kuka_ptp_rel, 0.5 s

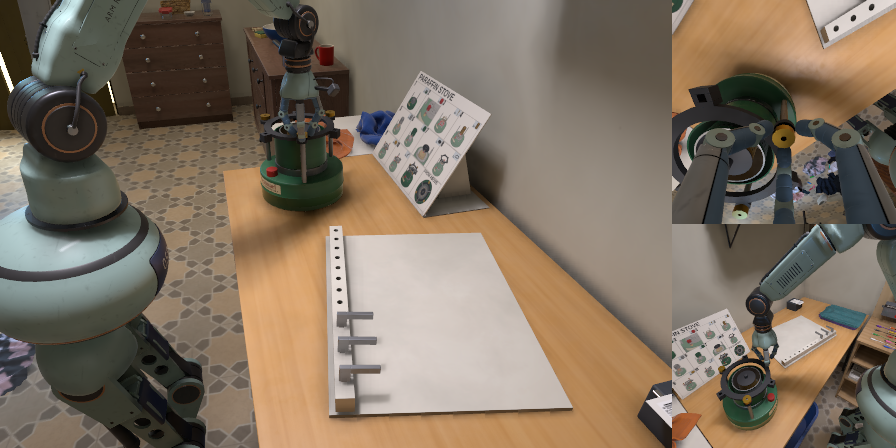R joints -29 28 101 -3 47 -167, 439 241 220, 0 0 -100, -95 -31 0, 29, tips 0 -23 147, 20 12 147, -18 11 147. Torso joints 314. Base. Camera 239 -846 644, 21 82 -53, 97 -26 -1

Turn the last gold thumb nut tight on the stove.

GRIP(6.5)
SET_thumb({thumb_x 0.0, thumb_y 11.6, thumb_z -4.6})
SET_index({index_x -13.9, index_y -8.8, index_z -6.7})
SET_middle({middle_x 15.4, middle_y -9.0, middle_z -7.9})
